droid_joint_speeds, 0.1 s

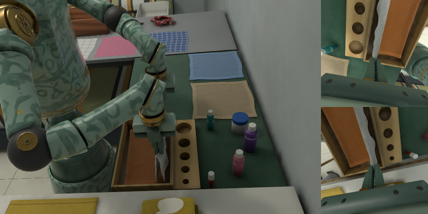R joints 21 61 -28 113 98 -112 -11, 378 -371 913, 1 1 -100, 99 -15 1, 4. L joints 65 -23 -78 52 90 -110 8, 402 -173 910, -1 0 -100, -99 16 1, 4. Torso joints 388. Base. Camera 387 -951 1537, 2 78 -63, 99 -10 -10

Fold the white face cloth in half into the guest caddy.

[-0.18, -0.03, 0.01, 0.01, -0.20, 0.17, -0.08, 0.99, -0.12, 0.04, -0.07, 0.06, -0.11, 0.09, 0.01, 0.99, 0.000, 0.000, 0.000, 0.00]
